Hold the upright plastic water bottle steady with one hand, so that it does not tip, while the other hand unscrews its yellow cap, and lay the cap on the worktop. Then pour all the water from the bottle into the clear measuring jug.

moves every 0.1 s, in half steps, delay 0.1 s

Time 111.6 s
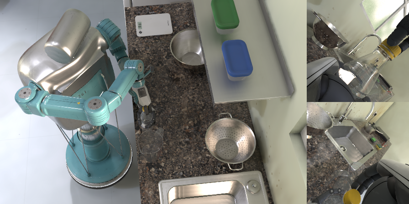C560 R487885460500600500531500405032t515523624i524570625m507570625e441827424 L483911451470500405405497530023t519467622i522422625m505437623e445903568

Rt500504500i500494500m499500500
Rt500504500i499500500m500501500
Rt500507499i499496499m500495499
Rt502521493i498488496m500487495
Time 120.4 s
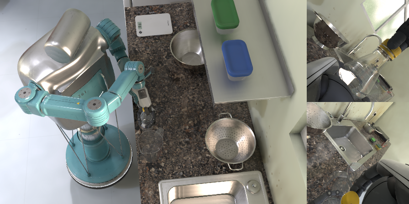C560 R487885458500600500531500405023t516523624i525560625m510561625e440826423 L484911451470499405405496530022t519467622i521422625m505437623e444903568

Ri493481492m495479489
R502498499500496500500
R502498499500486500500
R504500500500474500500i496478490
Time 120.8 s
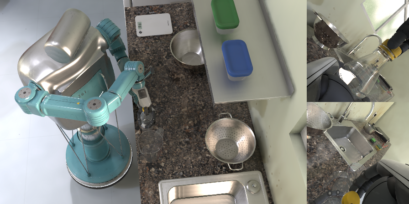C560 R488885458500600500533500405022t515524624i524561626m506561625e440826423 L483911451470499405405496530022t519467622i521422625m505437623e444903568

R504500500500466500500
R506498501500462500500e491500470
R506498501503460501500i491481492e490510466
R507498503503460501500
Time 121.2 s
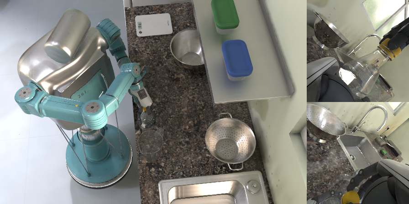C560 R488885459500600499554499416020t519524624i530558625m505559625e439825419 L484911451471499404405496529022t519467622i521422625m505437623e444903568

R506498506502460499500
R506498506502460499500t498542481i495477489m501482490e488514467
R506498506502460499500e489524469
R506498506502460499500t494541482i498475489e489518472
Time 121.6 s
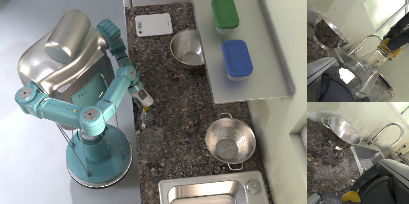C560 R488885459500600499575500434021t523525624i521561626m505560625e437827412 L484911451471499404405496529022t519467622i521422625m505437623e445903568

R504498509503460501500e487522468
R502498511503460501500t492541481e487524473
R502498511503462501500e488516477
R502498511502464499500t491541481e488508477 Le486504490
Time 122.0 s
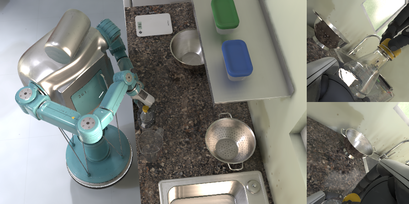C560 R489885460500600499590500457020t524525624i516560625m506559625e434832406 L484911451471499404404496529022t519467622i521422625m505437623e444903568

R499498513502464499500t489541481 Lt496483495
R499498513501462502500
R498498511501462502500t488540482i503478490
R498498504500466500500t503534483i502488494m498481490 Lt500481494
